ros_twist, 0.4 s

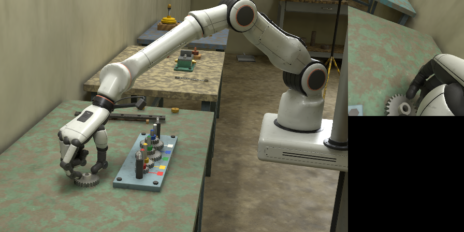R 630 542 16, -3 7 -100, 50 87 5, 18, tips 24 38 154, 24 94 156, 9 62 104, -14 57 93, -30 56 84. Base. Camera 144 1722 628, 19 -93 -32, -97 -22 5

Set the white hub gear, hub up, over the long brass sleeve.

twist: {linear: {x: 0.000, y: -0.001, z: -0.023}, angular: {x: 0.00, y: 0.00, z: 0.00}}
gripper: {position: 0.015}
thumb: {thumb_x: 0.000, thumb_y: 0.007, thumb_z: -0.003}
index: {index_x: 0.000, index_y: -0.006, index_z: -0.002}
middle: {middle_x: -0.001, middle_y: 0.000, middle_z: -0.003}
ring: {ring_x: 0.000, ring_y: -0.002, ring_z: -0.003}
little: {little_x: 0.002, little_y: -0.002, little_z: -0.002}
cmd_vel: {linear: {x: 0.000, y: 0.000}, angular: {z: 0.000}}
